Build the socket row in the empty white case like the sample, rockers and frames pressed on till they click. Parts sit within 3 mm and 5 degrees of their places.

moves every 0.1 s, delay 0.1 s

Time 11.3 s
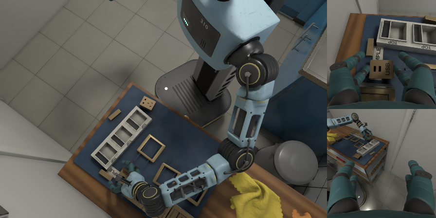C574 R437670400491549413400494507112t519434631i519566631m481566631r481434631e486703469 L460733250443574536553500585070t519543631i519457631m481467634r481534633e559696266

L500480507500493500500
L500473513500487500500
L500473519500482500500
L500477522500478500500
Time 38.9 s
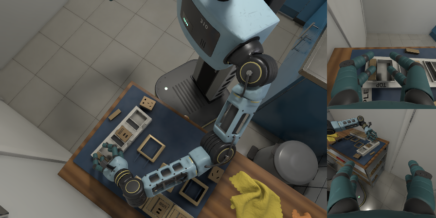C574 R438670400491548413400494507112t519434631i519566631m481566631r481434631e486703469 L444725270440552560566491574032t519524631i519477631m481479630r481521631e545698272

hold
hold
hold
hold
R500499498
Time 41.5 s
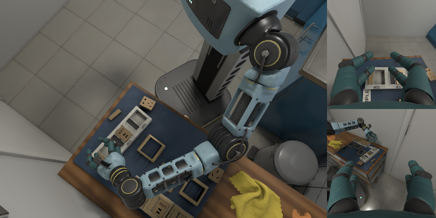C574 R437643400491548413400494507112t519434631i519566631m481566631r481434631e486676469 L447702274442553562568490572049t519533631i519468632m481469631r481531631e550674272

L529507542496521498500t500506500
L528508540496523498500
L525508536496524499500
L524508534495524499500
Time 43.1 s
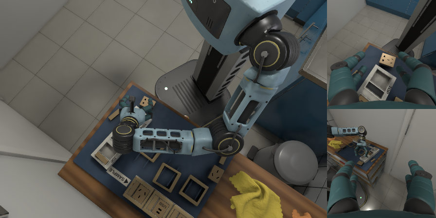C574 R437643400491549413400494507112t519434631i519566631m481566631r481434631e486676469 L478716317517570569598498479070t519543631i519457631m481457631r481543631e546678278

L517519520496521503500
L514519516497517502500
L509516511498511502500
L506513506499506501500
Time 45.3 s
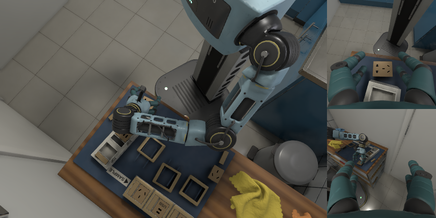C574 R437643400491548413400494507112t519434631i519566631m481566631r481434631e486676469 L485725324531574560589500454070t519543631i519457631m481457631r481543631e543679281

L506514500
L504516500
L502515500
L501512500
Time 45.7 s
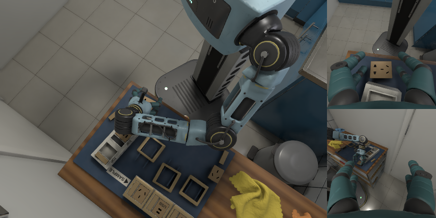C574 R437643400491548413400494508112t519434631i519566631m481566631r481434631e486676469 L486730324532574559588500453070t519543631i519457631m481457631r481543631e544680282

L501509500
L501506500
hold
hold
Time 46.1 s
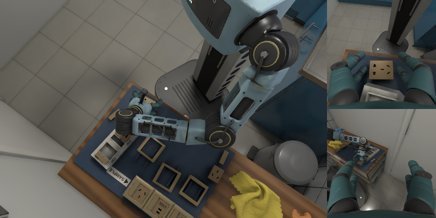C574 R437643400491548413400494507112t519434631i519566631m481566631r481434631e486676469 L486733325532574559588500453070t519543631i519457631m481457631r481543631e544681283

hold
Lm500508500r500491500
Lm500518501r500482501
Lm500516501r500484501
Lm500515501r500485501
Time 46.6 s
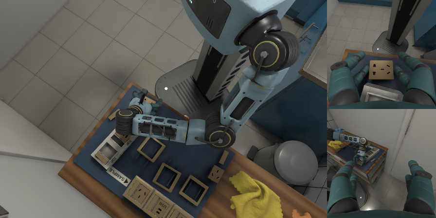C574 R437643400491548413400494507112t519434631i519566631m481566631r481434631e486676469 L486733324532574559588500453070t519543631i519457631m481466632r481534632e544681283

Lm500516500r500484500
Lm500517499r500483499
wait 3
L502490500499498501500
L501479500498496501500
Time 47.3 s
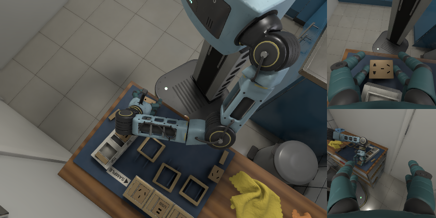C574 R437643400491548413400494507112t519434631i519566631m481566631r481434631e486676469 L486733324531574559588500453070t519543631i519457631m481466634r481534634e544681282

L500474499496490502500
L499476499493484503500e518496486
L499482498492479503500
L499486498491477503500
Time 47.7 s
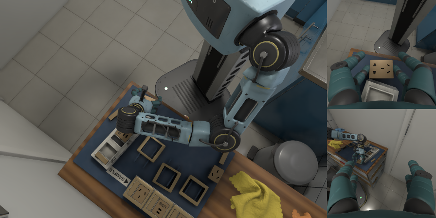C574 R437643400491548413400494507112t519434631i519566631m481566631r481434631e486676469 L485725324522579558594500465070t519543631i519457631m481466634r481534634e549680278

L498490498491477502500
L497492498491477502500
L497493498491477501500
L497493497491477501500
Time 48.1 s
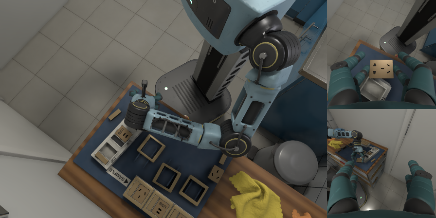C574 R437643400491548413400494507112t519434631i519566631m481566631r481434631e486676469 L484722323505585552600500491070t519543631i519457631m481466634r481534634e556679276

L497494497492477500500
L496495496492477500500
L496496496493477499500
L496496496493476498500
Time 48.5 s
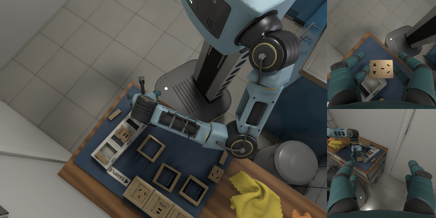C574 R437643400491548413400494507112t519434631i519566631m481566631r481434631e486676469 L482720322492590543598500518070t519543631i519457631m481466634r481534634e559680275

L495496496494476498500
L495497496494476498500
L496497495495476498500
L496497495495475498500
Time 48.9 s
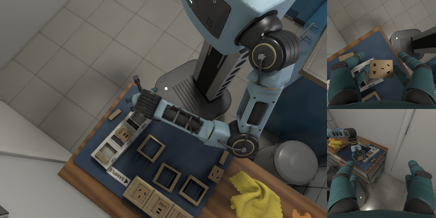C574 R437643400491548413400494507112t519434631i519566631m481566631r481434631e486676469 L480719320484593533590500544070t519543631i519457631m481466634r481534634e560681276

L496497495496475498500
L496498494497475498500
L496498494498476499500
L496498493499476499500
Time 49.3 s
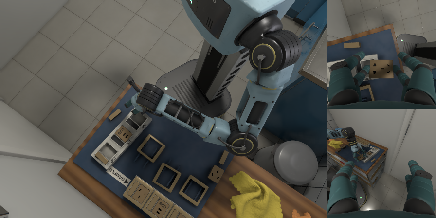C574 R437643400491548413400494507112t519434631i519566631m481566631r481434631e486676469 L478719318478595524573500568070t519543631i519457631m481466634r481534634e560682278

L496498493500475500500
L496498493500475500500
L497498493500475501500
L498498493500475501500
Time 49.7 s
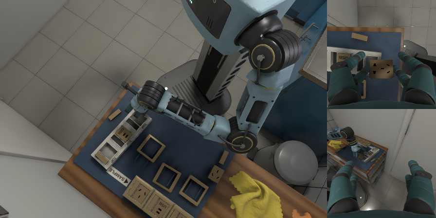C574 R437643400491548413400494507112t519434631i519566631m481566631r481434631e486676469 L476718316473595516551500586070t519543631i519457631m481466634r481534634e561684281

L498498492501475503500
L498499492501475504500
L498499492501476504500
L499499493501476505500
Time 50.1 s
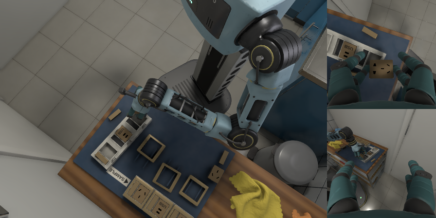C574 R437643400491548413400494507112t519434631i519566631m481566631r481434631e486676469 L475718313467594509524500597070t519543631i519457631m481466634r481534634e563686284

L499499493500476506500
L500499493500476506500e508506508
L500499493500476507500
L500499493499476508500
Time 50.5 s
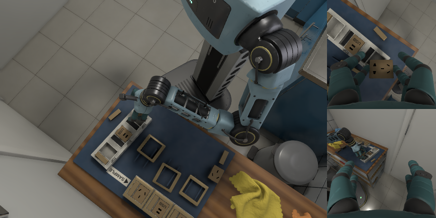C574 R437643400491548413400494507112t519434631i519566631m481566631r481434631e486676469 L474718310460592499496500600070t519543631i519457631m481466634r481534634e566688287

L500500494498476508500
L501500494498477508500
L501501495497477509500
L501501495497477509500
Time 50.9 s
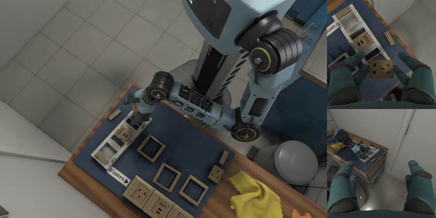C574 R437643400491548413400494507112t519434631i519566631m481566631r481434631e486676469 L474718308454588486469500595070t519543631i519457631m481466634r481534634e568691291

L501501495496477509500e502507516
L501502495495477508500e500506517
L501503495494477508500e498506517
L501503496494478508500
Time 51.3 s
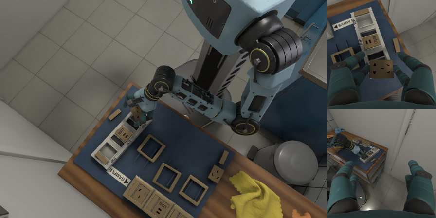C574 R437643400491548413400494507112t519434631i519566631m481566631r481434631e486675469 L473718306452582469445500583070t519543631i519457631m481466634r481534634e569693297

L501504497494480507500
L501504498495484506500e497507522
L501505499496488504500e499506521
L501505499497493503500e502505518
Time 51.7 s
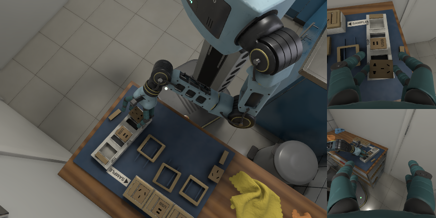C574 R437643400491549413400494508112t519434631i519566631m481566631r481434631e486676469 L473720305455576453428499569070t519543631i519457631m481466634r481534634e568696304

hold
L501502499
L502501499500499500500
hold
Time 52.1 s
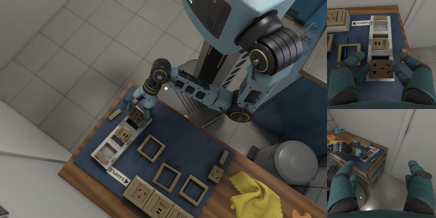C574 R437643400491548413400494507112t519434631i519566631m481566631r481434631e486676469 L473721304455574450425499566070t519543631i519457631m481466634r481534634e568696307

hold
L501499500
hold
hold
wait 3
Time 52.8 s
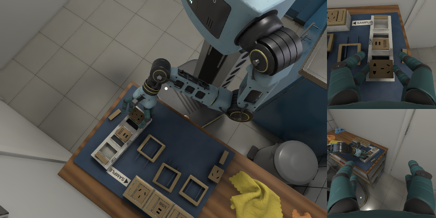C574 R437643400491548413400494507112t519434631i519566631m481566631r481434631e486676469 L473721304456574450424500565070t519543631i519457631m481466634r481534634e568696307

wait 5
L503502500
L504505499500501500500
L504509499
L503511499
L502510499
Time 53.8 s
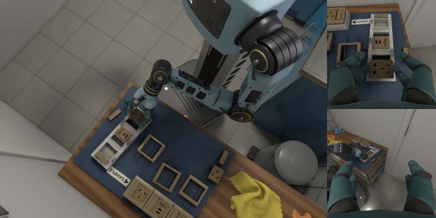C574 R437643400491548413400494507112t519434631i519566631m481566631r481434631e486676469 L474723304456574450425500566070t519543631i519457631m481466634r481534634e569696307

L501508500
L502506500
hold
hold
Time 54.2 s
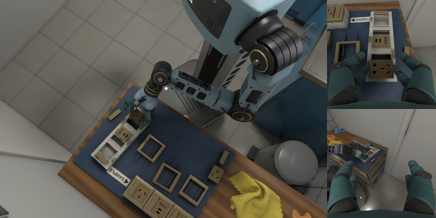C574 R437643400491548413400494507112t519434631i519566631m481566631r481434631e486676469 L474725304455574450425500566070t519543631i519457631m481466634r481534634e570696307

L501502499
L501502499
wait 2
Lm500485500r500514500
Lm500477498r500522498
Lm500476497r500524497
Lm500489497r500512497
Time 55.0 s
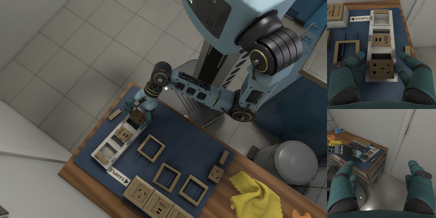C574 R437643400491549413400494507112t519434631i519566631m481566631r481434631e486676469 L474726304456574450425500566070t519543631i519457631m481449633r481550633e570696307

Lm500503499r500498499
Lm500508499r500492499
Lm500507499
hold
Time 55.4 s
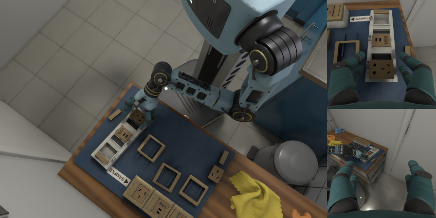C574 R437643400491548413400494507112t519434631i519566631m481566631r481434631e486676469 L474726304456574450425500566070t519543631i519457631m481452632r481548632e570696307

Lm500502500
Lm500501500r500499500
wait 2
L501488500t500488500i500511500m500511500r500489500
L501478500
L501478500t500488500i500511500m500511500r500489500
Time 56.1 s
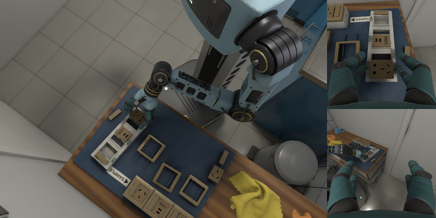C574 R437643400491548413400494507112t519434631i519566631m481566631r481434631e486676469 L474723304456574450425500566055t519535631i519464632m481461631r481539631e570696307

L502486500t500488500i500512500m500512500r500488500
Lt500488500i500512500m500512500r500488500
Lt500495500i500511500m500512500r500488500
Lt500496500i500506500m500506500r500494500
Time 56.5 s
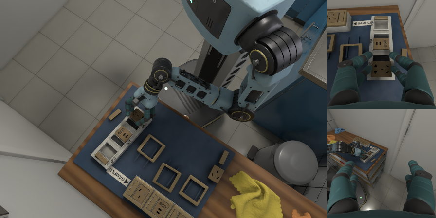C574 R437643400491548413400494507112t519434631i519566631m481566631r481434631e486676469 L474720304456574450425500566029t519522631i519476632m481473632r481527632e569696307

L501500500500499500500i500504500m500506500r500494500
Lt500495499i500507498m500506498r500494498
Lt500487496i500519493m500519494r500481494
Lt500501500i500499500m500502500r500498500
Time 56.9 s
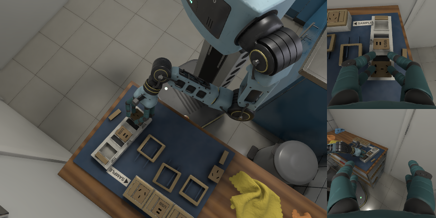C574 R437643400491548413400494507112t519434631i519566631m481566631r481434631e486676469 L474720304456574450424500566015t519516630i519485630m481482630r481518630e569697308

Lt500504501i500495501
hold
L501501500
L501506500
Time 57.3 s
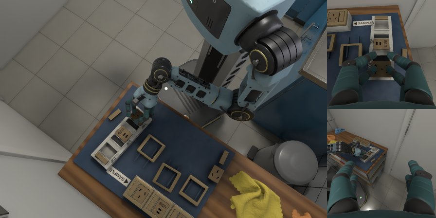C574 R437643400491548413400494507112t519434631i519566631m481566631r481434631e486676469 L474720304456574450424500565023t519520631i519481631m481481631r481519631e569697308

L502511500e502499497
L502515500
L502516499
L502520499r500501500
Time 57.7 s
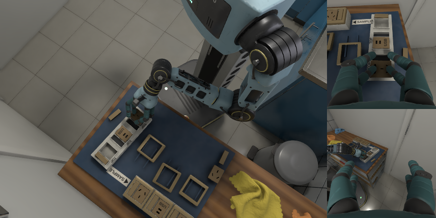C574 R437643400491548413400494507112t519434631i519566631m481566631r481434631e486675469 L474723305456574449424499565024t519520631i519480631m481480631r481519631e569696307

L501522499500500499500e505502507
L501524499e506502511
L501521499m500499501e506502512
L502516499e505501508
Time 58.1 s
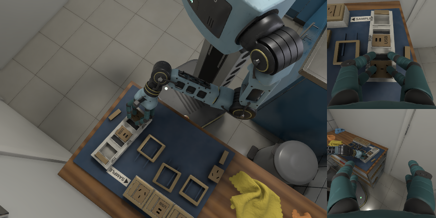C574 R438643400491548413400494507112t519434631i519566631m481566631r481434631e486675469 L474727304456574449424500565024t519520631i519480631m481481630r481520630e570697310

L502514499r500501501
hold
Lm500498501
Lm500498502
Lr500501502
L503508498t500513500i500487500m500483502r500515502
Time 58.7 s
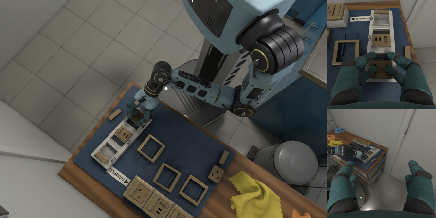C574 R438643401491548413400494507112t519434631i519566631m481566631r481434631e486676469 L474727304455573449424500565024t519520631i519480631m481481630r481520630e571697311

L505497497t500516500i500483500m500476501r500522501
L516489489500499500500t500514500m500472501r500525501
L531485476498498501500m500474500r500524500
L547485466497497502500m500496499r500508499e546487476
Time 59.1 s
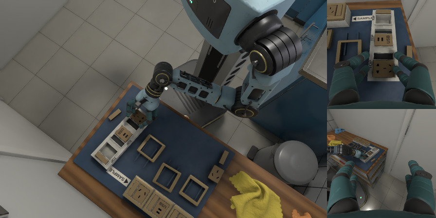C574 R437643400491549413400494507112t519434631i519566631m481566631r481434631e486676469 L478724301456574449424500565055t519536631i519465631m481457631r481541632e575696309

L556489461497497502500m500506499r500497499e558482479
L559493459497496503500m500509500r500493500e565478494
L558496458496496503500r500494500e567474505
L558497458496496502500r500496500e566469515
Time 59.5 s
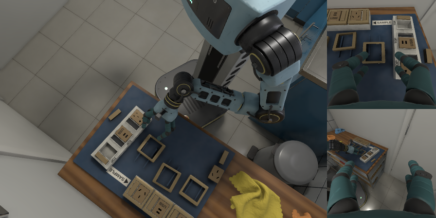C574 R437643400491548413400494507112t519434631i519566631m481566631r481434631e486676469 L497721288456571445421499562056t519536631i519464631m481462631r481539631e596690305

L559498458496496502500e562466523
L559499458496496502500e557463531
L559499458495496502500e551461534
L559500458495496502500e542461539
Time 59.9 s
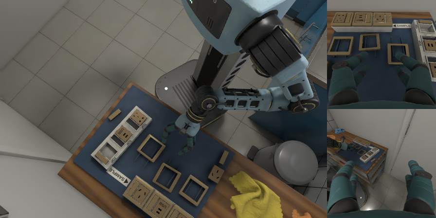C574 R437643400491548413400494507112t519434631i519566631m481566631r481434631e486676469 L515721274456568441419499559056t519536631i519464631m481463631r481537631e615678313

L560501457495496502500e532464544
L560503457495496502500e523470547
L561504457495495501500e514476545
L557506460496495501500e507483538
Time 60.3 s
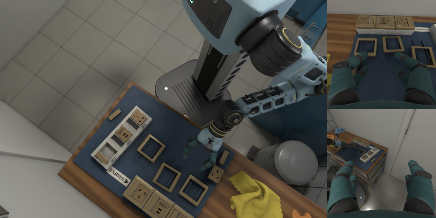C574 R437643400491548413400494507112t519434631i519566631m481566631r481434631e486676469 L535721260457564437417499556056t519536631i519464631m481463631r481537631e625667326

L550507465496496501500e502489528
L538508474497497501500e500494517
L525507483
L514506490
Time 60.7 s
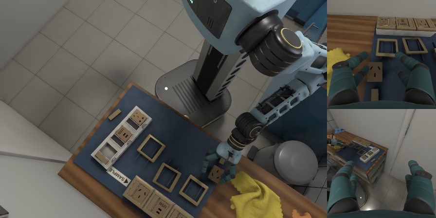C574 R438643400491548413400494507112t519434631i519566631m481566631r481434631e486676469 L548724250458562433415500553056t519536631i519464631m481463631r481537631e626663333

hold
hold
hold
hold
hold
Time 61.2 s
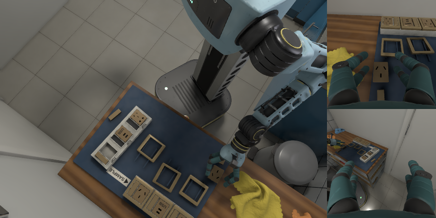C574 R437643400491548413400494507112t519434631i519566631m481566631r481434631e486676469 L550725249459561433415500553056t519536631i519464631m481463631r481537631e626663333

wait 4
L499501500
hold
hold
hold
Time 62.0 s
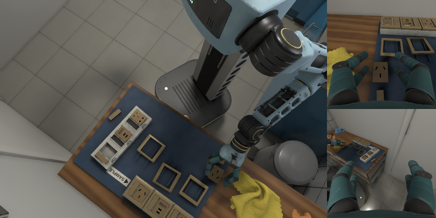C574 R437643400491548413400494507112t519434631i519566631m481566631r481434631e486676469 L550725249459561433415500553056t519536631i519464631m481463631r481537631e626664333

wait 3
L502508499500499501500
L503515499
L502520499
L501518499
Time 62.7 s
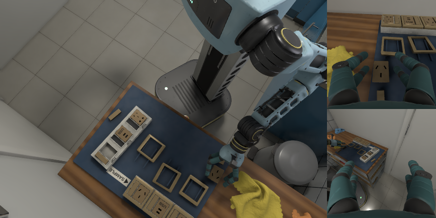C574 R437643400491548413400494507112t519434631i519566631m481566631r481434631e486676469 L550729249459561432414500552056t519536631i519464631m481463631r481537631e624666334

L500514499
L500509500
L501505500
hold
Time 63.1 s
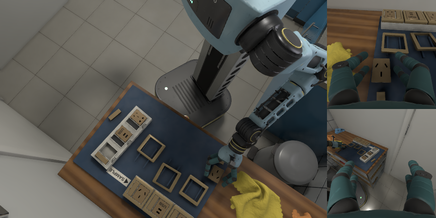C574 R437643400491548413400494507112t519434631i519566631m481566631r481434631e486676469 L550732249459561432414500552056t519536631i519464631m481463631r481537631e623668335

hold
hold
Lm500516500r500484500
Lm500514502r500487502
Lm500514501r500487501
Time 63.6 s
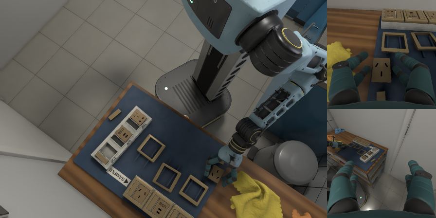C574 R437643400491548413400494507112t519434631i519566631m481566631r481434631e486676469 L550732249459561432414500552056t519536631i519464631m481472632r481528632e623668335

Lm500514500r500487500
Lm500516499r500486500
Lm500516498r500485499
hold
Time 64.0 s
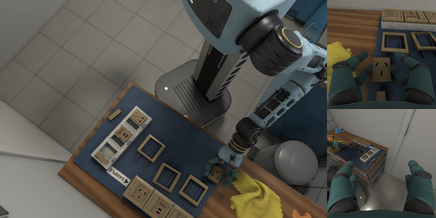C574 R438643400491548413400494507112t519434631i519566631m481566631r481434631e486676469 L551732249459561432414500552056t519536631i519464631m481473634r481527635e623668335

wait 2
L493491500500503499500
L484482501501507499500
L471476504503514498500e517482458
L460476507504519497500e516480441
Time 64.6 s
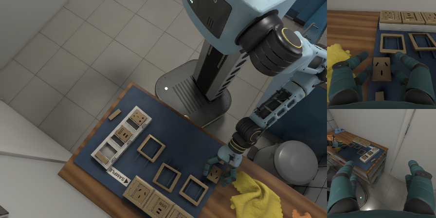C574 R437643400491548413400494508112t519434631i519566631m481566631r481434631e486676469 L547729249456562435417500556056t519536631i519464631m481474634r481528635e626665329

L452480510504522497500e510480430
L449484511504524496500e501483427
L449488511504524496500e492489432
L448490511503525496500e485491434
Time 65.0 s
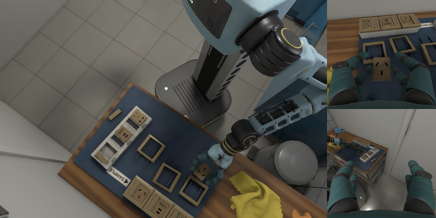C574 R438643400491548413400494507112t519434631i519566631m481566631r481434631e486676469 L532722253444566450433500574056t519536631i519464631m481474634r481528635e627660306

L448491512503525497500
L448493512502525497500
L448494512502525498500
L448494512502525498500
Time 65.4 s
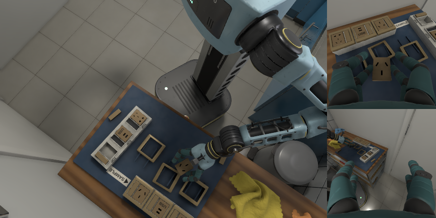C574 R437643400491548413400494508112t519434631i519566631m481566631r481434631e486676469 L514720257436570469457500590057t519536631i519464631m481474634r481528635e619656284

L449495512501525499500
L451495510500524499500
L453496508500524500500e455491464
L453497507500524500500e460510479
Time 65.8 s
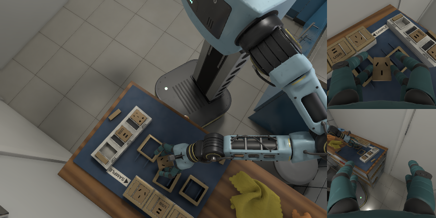C574 R437643400491549413400494508112t519434631i519566631m481566631r481434631e486676469 L496719262431572489484500599057t519537631i519464631m481474634r481528635e603650266

L451497509500525502500
L449497512500525503500
L447497513501526504500
L447498514501526504500
